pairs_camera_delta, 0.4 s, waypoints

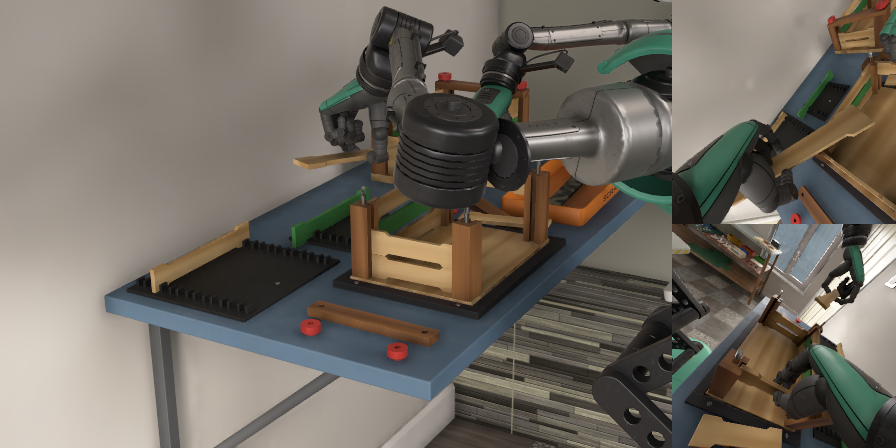R 244 -82 1785, 3 97 24, -60 21 -77, 3, tips 15 34 124, 24 51 126, 6 53 125, -10 39 58, -22 41 51. L 36 -86 1553, 1 94 34, 59 27 -77, 13, tips 18 -27 106, 18 -65 108, 6 -45 63, -10 -43 56, -22 -42 51. Base. Camera 667, -3 -94 -35

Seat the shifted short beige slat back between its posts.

R: position x=+1 y=+55 z=+20 rotation rx=+0.0 ry=+0.0 rz=+0.1 grip=-3 thumb thumb_x=+2 thumb_y=+14 thumb_z=-5 index index_x=-2 index_y=-8 index_z=-3 middle middle_x=-1 middle_y=-6 middle_z=-3 ring ring_x=+0 ring_y=+1 ring_z=+0 little little_x=+0 little_y=+0 little_z=+0 | L: position x=+0 y=+0 z=+0 grip=-13 thumb thumb_x=-1 thumb_y=-2 thumb_z=-1 index index_x=+1 index_y=+6 index_z=-2 middle middle_x=+0 middle_y=+0 middle_z=+0 ring ring_x=+0 ring_y=+0 ring_z=+0 little little_x=+1 little_y=+0 little_z=+1
